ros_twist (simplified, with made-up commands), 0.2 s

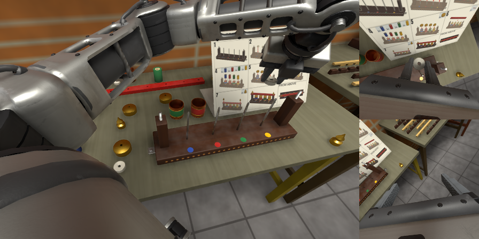R 413 -339 1019, 70 10 -71, 15 -99 0, 110. L 548 83 944, 46 19 -87, 37 -93 0, 29. Base. Head 38 47. Camera 103 49 1170, 54 43 -73, 62 -79 0

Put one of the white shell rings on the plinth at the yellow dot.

right_twist: {linear: {x: 0.000, y: 0.000, z: 0.000}, angular: {x: 0.00, y: 0.00, z: 0.00}}
right_gripper: {position: 0.110}
left_twist: {linear: {x: -0.055, y: -0.107, z: -0.034}, angular: {x: -0.02, y: -0.02, z: -0.05}}
left_gripper: {position: 0.023}
cmd_vel: {linear: {x: 0.000, y: 0.000}, angular: {z: 0.00}}
head: {pan: 0.00, tilt: 0.00}
